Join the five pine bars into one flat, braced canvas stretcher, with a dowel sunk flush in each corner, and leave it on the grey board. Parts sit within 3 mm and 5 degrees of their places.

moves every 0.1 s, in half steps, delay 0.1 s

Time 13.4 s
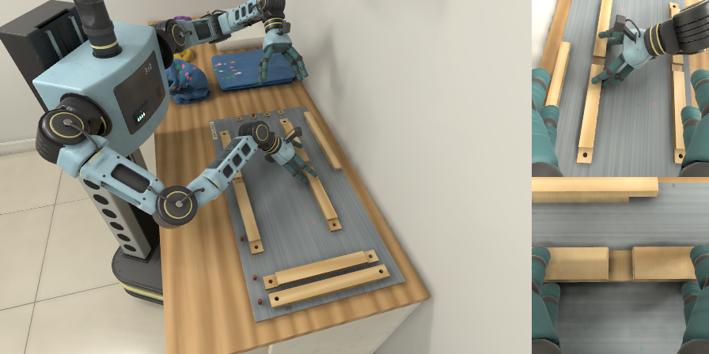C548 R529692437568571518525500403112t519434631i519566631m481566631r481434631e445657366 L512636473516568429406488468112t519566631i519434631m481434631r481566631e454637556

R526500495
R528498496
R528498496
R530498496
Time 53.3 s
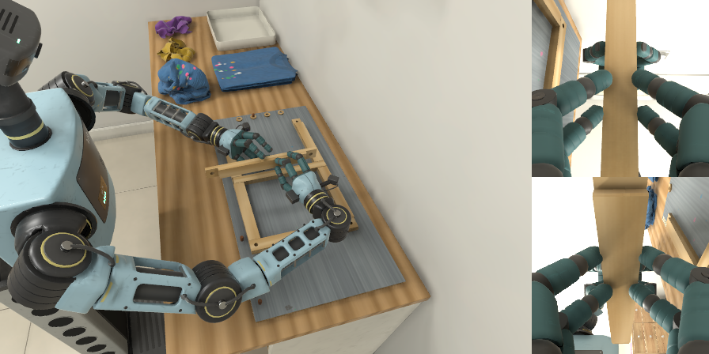C548 R511659404451500587500600500028t519478630i519523631m481516629r481485629e472658317 L498659410584501446501400499013t519516629i519486629m481478631r481522631e385657477

Rt500494500i500506500m500510501r500490501 Lt500488495i500519491m500527489r500474489
Rt500484500i500515500m500522501r500477501 Lt500493497i500512494m500525490r500476490
Rt500487501i500513500m500519502r500480502 Lt500498500i500503499m500522492r500479492
Ri500509500m500513501r500487501 Lt500505502i500493503m500512496r500489496
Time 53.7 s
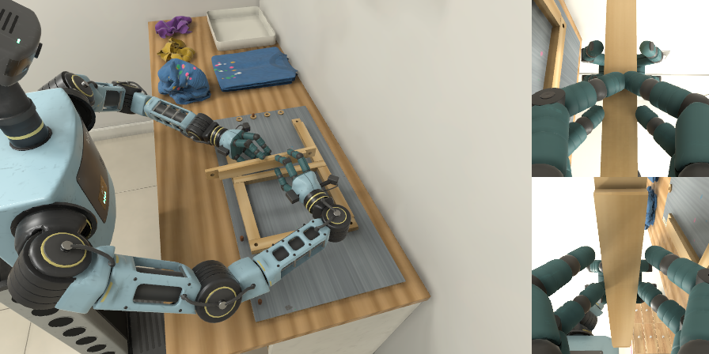C548 R511659405452500588500600500052t519466630i519534631m481532630r481468630e472658317 L498659410584502446501400499000t519509627i519496625m481479631r481521630e385658477

Lt500510503i500485505m500503499r500498499
Lt500509503i500488505m500504499r500497499
Lt500501501i500497501m500511497r500490497
Lt500492498i500511496m500519494r500481494
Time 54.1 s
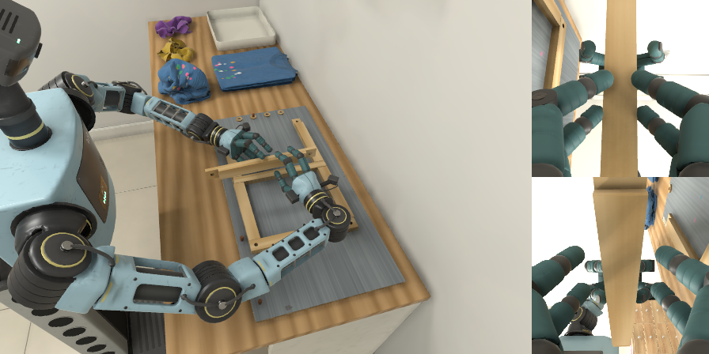C548 R511659405452500588500600500057t519463631i519537631m481537631r481464631e472658317 L498659410584502446501400499016t519517630i519485629m481478631r481522630e385658477

Lt500485493i500522489m500529487r500472487
Lt500488495i500518491m500528488r500473488
Lt500496498i500507496m500524490r500477490
Lt500502501i500498501m500517494r500484495
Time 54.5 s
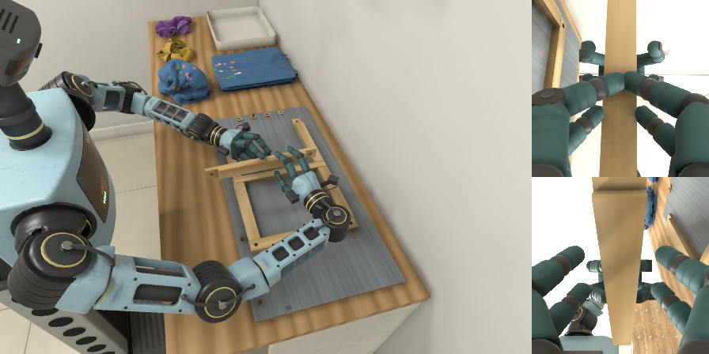C548 R511659405452500588500600500057t519463631i519537631m481537631r481464631e472658317 L498659410584502446501400499000t519508626i519497625m481478631r481520630e385658477

Lt500508503i500489504m500507498r500494498
L498498498t500510503i500486505m500504499r500498499
Lt500506502i500491503m500508498r500494498
Lt500497499i500503499m500515496r500487496
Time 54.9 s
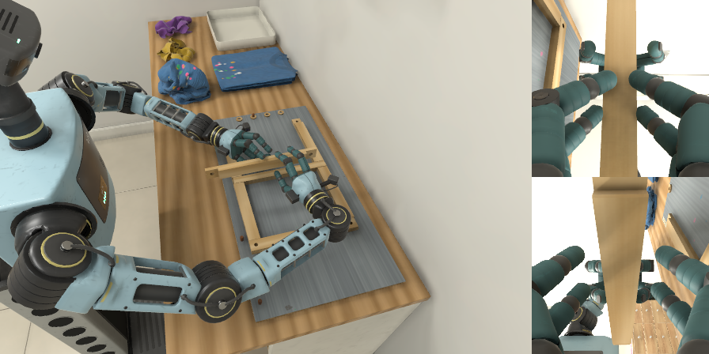C548 R511659405452500588500600500057t519463631i519537631m481537631r481464631e472658317 L498659410584502446501400499015t519517629i519486629m481477631r481522630e385658477

Lt500489496i500515494m500523491r500478492
Lt500485493i500522489m500530486r500471487
Lt500491496i500515493m500527488r500473489
Lt500497499i500505498m500524490r500477491
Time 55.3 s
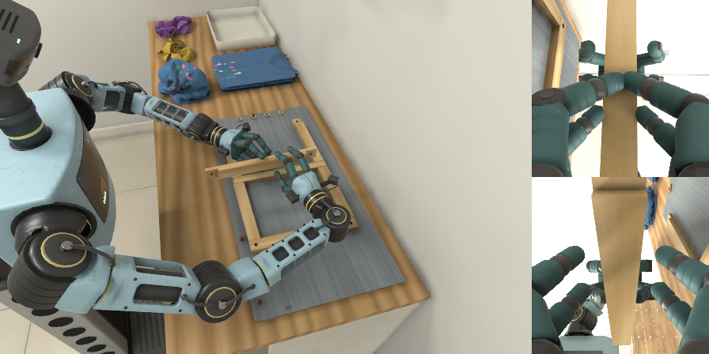C548 R511659405452500588500600500057t519463631i519537631m481537631r481464631e472658317 L498659410584502446501400499000t519508626i519497625m481479631r481521630e385658477

Lt500505502i500495502m500514495r500487496
R505498485 Lt500511504i500485505m500504499r500497499
R515498469 Lm500503500r500498500
R527498445 Lt500504501i500493502m500508498r500493498
R537500428 Lt500495498i500507497m500516495r500485495
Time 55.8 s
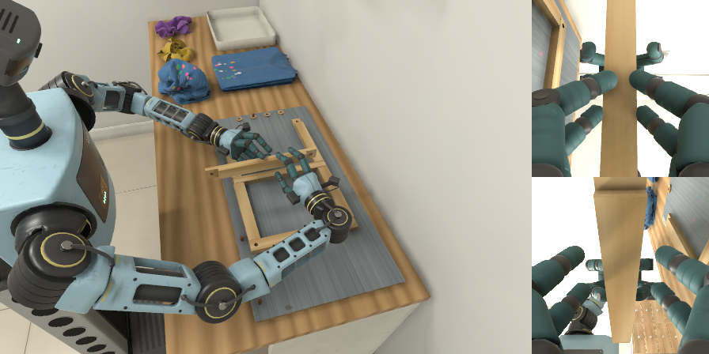C548 R513659402452500588500600500057t519463631i519537631m481537631r481464631e473657315 L498659410584501446501400499017t519518630i519485629m481477631r481522631e385658477

R537498426 L498500508506502501500t500487495i500519492m500526489r500475490
R531498435t500503500i500497500m500498500r500502500 L499504524514502503500t500485494i500523489m500531486r500471487
R521498451497500495500t500512500i500488500m500488500r500512500 L498508545525502506500t500490496i500515493m500529487r500473488
R510498463495500487500 L499510561535500508500t500497499i500505498m500525490r500476490
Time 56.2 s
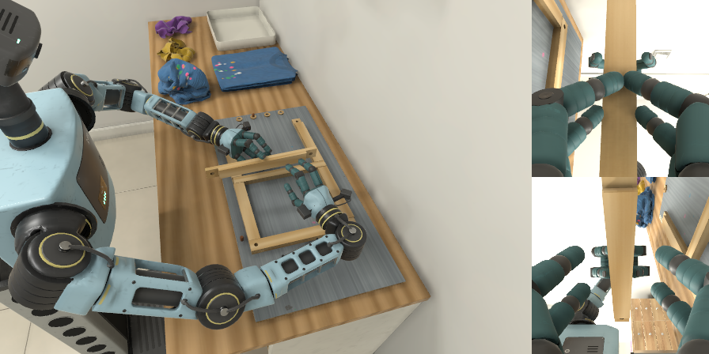C548 R519659391452500588500600500055t519464631i519536631m481536631r481464631e475654312 L498659412584504445502400495000t519508626i519497624m481478631r481520630e385652480

R503498468491500477500t500512500i500488500m500488500r500512500 L498512573542500512500t500503501i500495502m500516494r500486495
R500498465487500468500t500502500i500498500m500498500r500502500 L499514580546500512500t500510504i500486505m500506499r500496499
R499498461484502464500t500509498i500486497m500486497r500514497 L498514584546498512500t500510503i500485505m500504499r500498499
R497498458481502459500t500504500i500496500m500495500r500504500 L497514585546498512500t500505502i500492503m500508498r500494498
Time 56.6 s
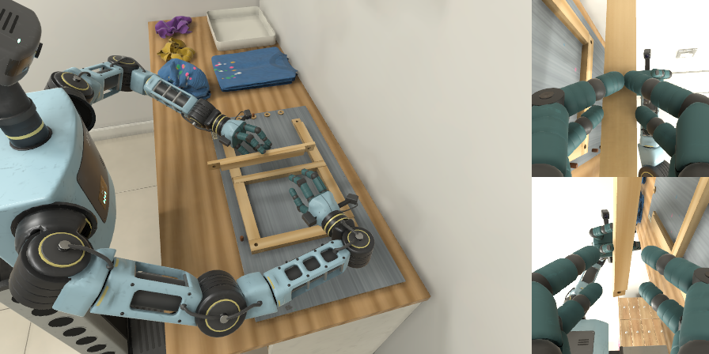C548 R520659386452509588510599496032t519476631i519525631m481525631r481476631e475653308 L498662421583519447506403475002t519512628i519493626m481478631r481521630e386638486

R497498458481502457500r500504500 L498512584546498512500t500496498i500504498m500515495r500486495
R497498458481502457500t500506499i500491498m500491498r500509498 L500512584548500513500t500488495i500517492m500524490r500477491
R499498457481502457500t500500501i500501501m500500501r500499501 L500514584548500513500t500485493i500521489m500530486r500472487
R499498457481502457500i500501501 L500514590550498513500t500490496i500515493m500528488r500473489
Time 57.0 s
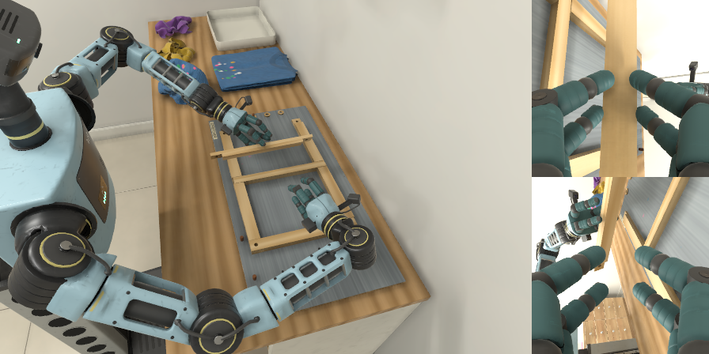C548 R520660379459531586535592484018t519483630i519517630m481516630r481484630e474653297 L498665436581539455513415449000t519510627i519494625m481478631r481521630e389613489

R499498457481500457500m500504501 L500512592550498513500t500497499i500506497m500526489r500476490e514418485
R497498458479500456500 L498512590550498513500t500503502i500496502m500516495r500485495e502462492
R497498458479502456500r500499500 L498514584550500515500t500510504i500487505m500506499r500495499e494498501
R497500458481502457500m500501500 L497516579550502515500t500511504i500485506m500503500r500498500e491512504
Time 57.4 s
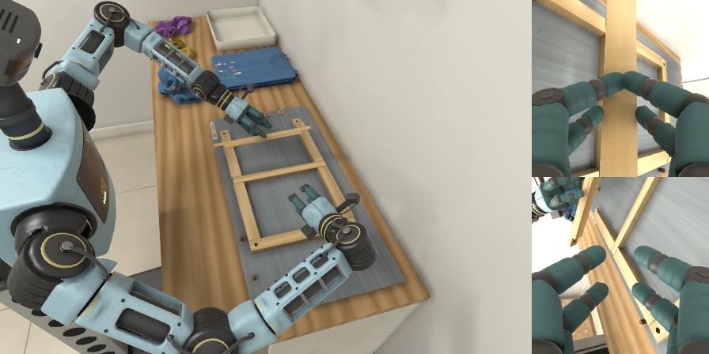C548 R521660373468547582554581475022t519481631i519519631m481519631r481481631e473651290 L498668449579553467518430431000t519509627i519496624m481478631r481521630e390603487

R497500458481502459500 L497516579548500513500t500505502i500492503m500508498r500493498e495522505
R499500459481502459500 L499514580548500513500t500496498i500505498m500516494r500485495e495520505
R497498458481502457500 L498516582546500512500t500488495i500517493m500525490r500477491e501526504
R497500458481502457500 L498516582548500513500t500487494i500519491m500527488r500474489e505526503
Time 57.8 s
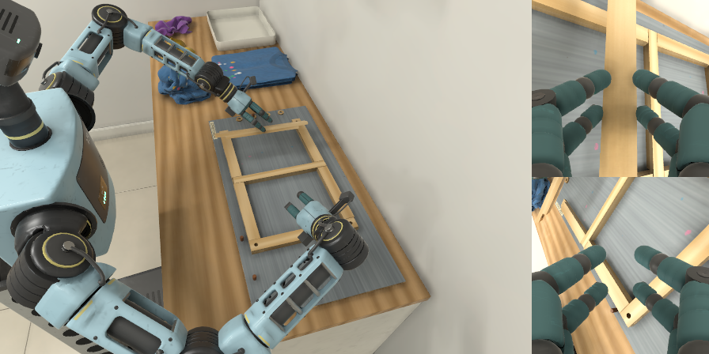C548 R521660366484563576572560465023t519481631i519519631m481519631r481480631e470649280 L498671464573567485522456413011t519515629i519488628m481478631r481521631e388607488

R497500458481500457500 L498516582548500513500t500492496i500513494m500525489r500475489e510526502
R497500458479500456500 L499516580548498513500t500498499i500504498m500523491r500478491e508522502
R497500458479502456500 L499528576545498510500t500505503i500494503m500513496r500488496e512524501
R497500458481502457500 L499542569541498509500t500511504i500485505m500503499r500498499e518530500
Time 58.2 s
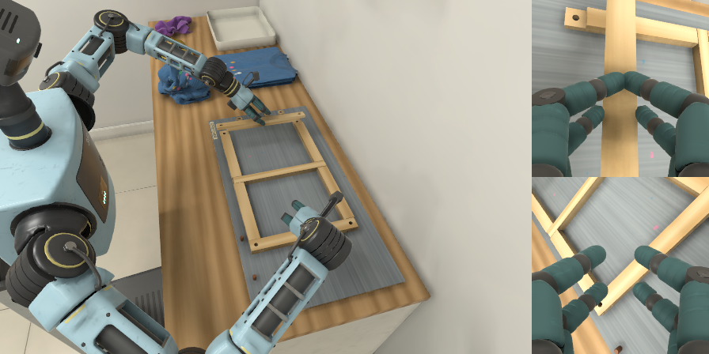C548 R521661359502573568584536459023t519481631i519519631m481519631r481480631e466646272 L498674478568573503525482405000t519509626i519496625m481479631r481521631e389611488

R497500460481502459500 L500554553531500507500i500486505
R498500463482502461500 L499558533521500505500t500504501i500493502m500508498r500493498
R497500469485502468500 L498548516t500494498i500507497m500516495r500484495
R498500473488500473500 Lt500485494i500520491m500526489r500474489
